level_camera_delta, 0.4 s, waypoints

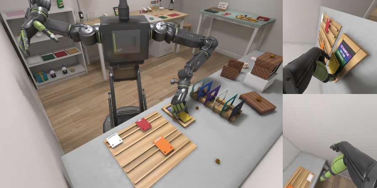R -401 274 647, 57 64 -52, -71 7 -70, 96, tips 15 -12 123, 21 106 124, 4 106 125, -13 107 122, -28 104 102. L 227 655 630, 36 80 -48, 80 0 61, 37, tips 14 -10 124, 15 -80 125, 6 -44 70, -10 -41 63, -22 -40 56. Base. Camera 683, 1 63 77, 100 -1 0

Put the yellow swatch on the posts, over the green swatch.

R500500500 L501500501500500500486t500497500i500503500m500500501r500500500l500500500 B500500500
